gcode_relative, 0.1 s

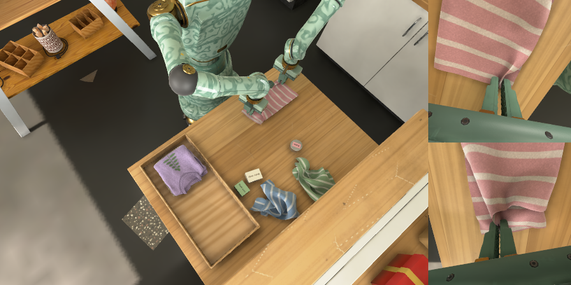R 505 -113 21, -1 1 -100, 97 26 0, 4. L 473 106 19, 0 0 -100, -98 -18 0, 7. Base. Camera 815 -543 1011, -28 20 -94, 61 79 -1

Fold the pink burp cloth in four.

T1 G91 G1 X0.0 Y0.0 Z0.0 A0.0 B0.0 C0.0 S0.0
